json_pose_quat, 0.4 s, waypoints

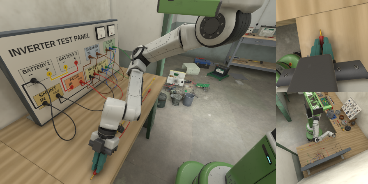R 593 326 20, 0 57 -82, 100 1 0, 10. Base. Camera 388 475 518, 31 -76 -57, -91 -41 5
{"arm": {"position": [0.593, 0.326, 0.020], "rotation": [0.214, -0.672, -0.676, -0.212], "gripper": 0.010}, "base": [0.000, 0.000, 0.000]}

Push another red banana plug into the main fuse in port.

{"arm": {"position": [0.668, 0.239, 0.114], "rotation": [0.158, -0.808, -0.509, -0.253], "gripper": 0.000}}
